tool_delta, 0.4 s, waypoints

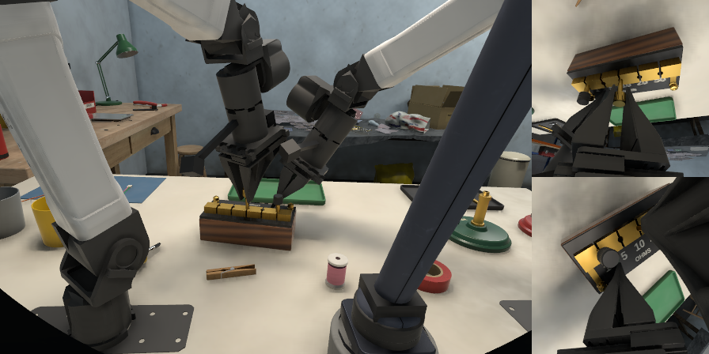R 22 234 510, -50 86 6, -79 -49 36, 0. L -30 207 481, 20 95 25, -77 0 64, 15. Camera 294, 1 34 94, 100 -2 0

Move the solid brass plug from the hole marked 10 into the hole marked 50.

R500500500500500500500 L504511486500500499490
